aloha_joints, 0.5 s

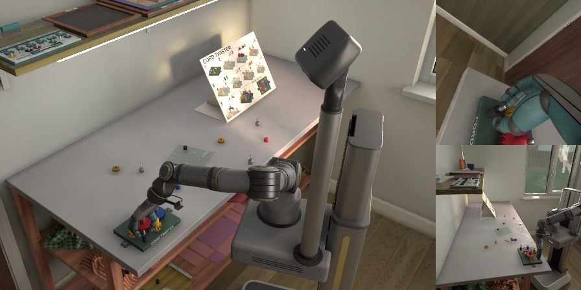R joints -93 58 -84 120 103 57 -80, 442 233 58, 1 0 -100, 74 67 1, 28, tips 13 19 104, 20 59 106, 5 60 106. Torso joints 458. Base. Camera -91 1171 1110, 25 -79 -57, -95 -30 0
[-1.630, 1.012, -1.470, 2.089, 1.799, 1.002, -1.398, 0.34, 0.013, 0.019, 0.104, 0.020, 0.059, 0.106, 0.005, 0.060, 0.106, 0.458, 0.000, 0.000, 0.000]

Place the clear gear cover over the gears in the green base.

[-1.619, 1.001, -1.682, 2.210, 1.647, 0.976, -1.155, 0.35, 0.013, 0.019, 0.104, 0.020, 0.059, 0.105, 0.005, 0.060, 0.106, 0.458, 0.000, 0.000, 0.000]
